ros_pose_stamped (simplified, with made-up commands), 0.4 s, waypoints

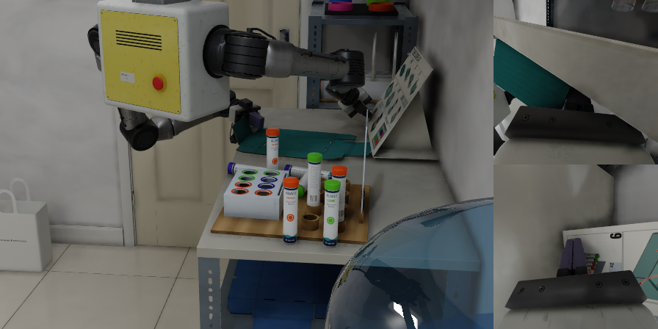R 783 -196 903, 73 -22 -64, 44 -57 69, 0. L 465 26 905, -22 -96 -17, 97 -23 1, 0. Base. Camera -1294 -1207 1528, 76 56 -34, 59 -81 0
right_pose: {position: {x: 0.7827, y: -0.1963, z: 0.9028}, orientation: {x: 0.827, y: 0.371, z: 0.321, w: 0.276}}
right_gripper: {position: 0.0000}
left_pose: {position: {x: 0.4645, y: 0.0264, z: 0.9052}, orientation: {x: 0.601, y: 0.472, z: -0.502, w: 0.404}}
left_gripper: {position: 0.0000}
base: {forward: 0.0000, left: 0.0000, turn_left: 0.000}

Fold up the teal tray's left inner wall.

right_pose: {position: {x: 0.7858, y: -0.2059, z: 0.8966}, orientation: {x: 0.827, y: 0.370, z: 0.319, w: 0.277}}
right_gripper: {position: 0.0050}
left_pose: {position: {x: 0.4439, y: 0.0205, z: 0.9045}, orientation: {x: 0.589, y: 0.488, z: -0.490, w: 0.418}}
base: {forward: -0.0001, left: 0.0000, turn_left: 0.000}
